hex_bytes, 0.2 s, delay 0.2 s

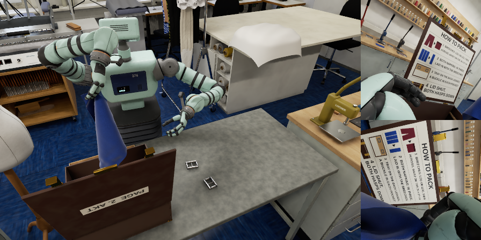R -305 398 656, -55 81 -20, 35 1 -94, 0, tips 8 37 104, 17 35 103, 3 42 107. L -69 625 761, -90 25 -35, -36 2 93, 45, tips 13 -11 105, 17 -68 106, 4 -68 105. Base. Camera 935, -1 61 80, 100 2 0

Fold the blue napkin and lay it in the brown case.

800800800800800800FFF8008008008008008008008008008008067F3800800800712800800800800800800800800800800800800
